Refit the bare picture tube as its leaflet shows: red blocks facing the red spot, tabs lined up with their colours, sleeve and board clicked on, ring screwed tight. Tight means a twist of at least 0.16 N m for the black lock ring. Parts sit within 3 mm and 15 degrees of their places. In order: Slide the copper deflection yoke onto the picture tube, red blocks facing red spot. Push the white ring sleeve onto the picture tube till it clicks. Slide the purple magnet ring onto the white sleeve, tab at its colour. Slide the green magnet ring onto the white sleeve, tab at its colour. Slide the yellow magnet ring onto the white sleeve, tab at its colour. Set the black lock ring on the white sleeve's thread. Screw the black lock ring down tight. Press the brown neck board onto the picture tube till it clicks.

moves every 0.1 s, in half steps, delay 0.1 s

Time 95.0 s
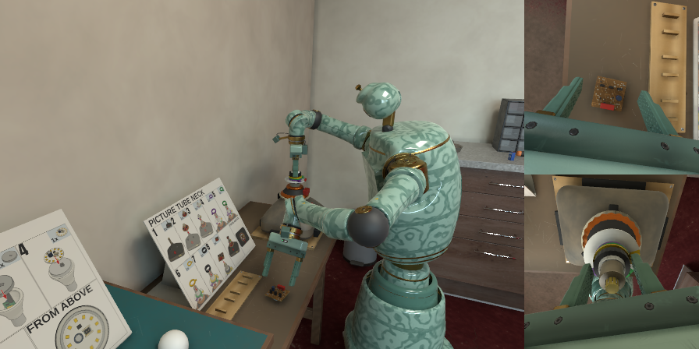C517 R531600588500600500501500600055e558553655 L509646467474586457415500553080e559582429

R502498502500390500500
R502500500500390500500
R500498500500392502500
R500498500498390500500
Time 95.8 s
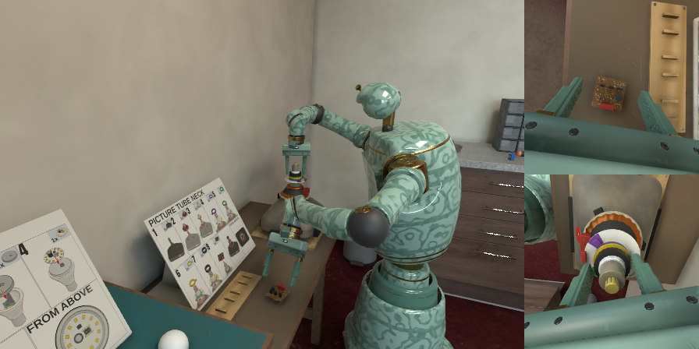C517 R531600588500600500400500494055e560546655 L509646467474586457415500553080e559582429

R502498500500392500500
R502498500500396500500
R502500500500420500500
R500500498500450500500
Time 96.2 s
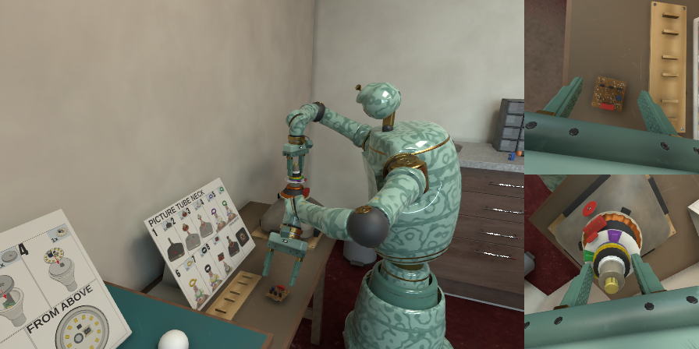C517 R531600588500600501435501424055e561544654 L509646467474586457415500553080e559582429

R500498500500476500500
R502498500
hold
R500500500500500500497
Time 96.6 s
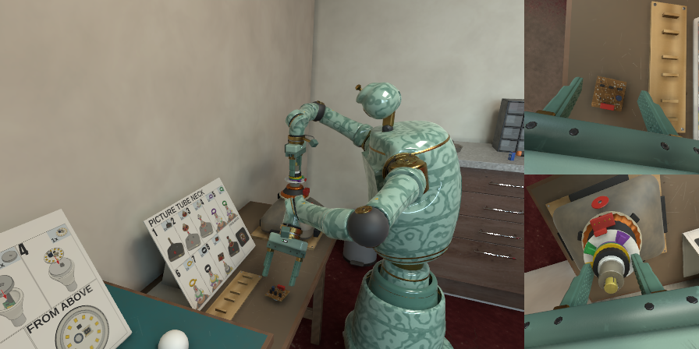C517 R531600588500600501454501411055e561543654 L509646467474586457415500553080e559582429

R500500500
R502500500500500500497
R502498500
R500498500500502500497
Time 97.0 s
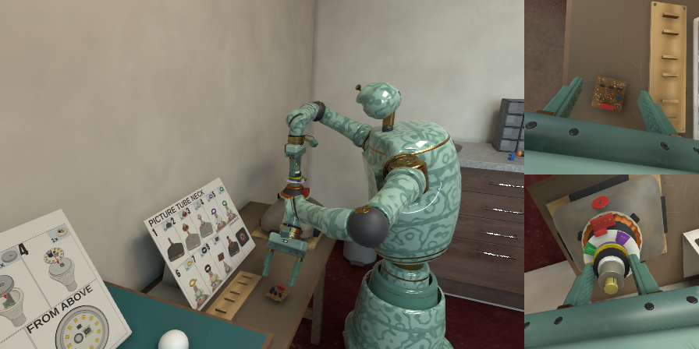C517 R531600588500600501455501411049e561543654 L509646467474586457415500553080e559582429

hold
R500498500500500502497
hold
R500498500500500500497
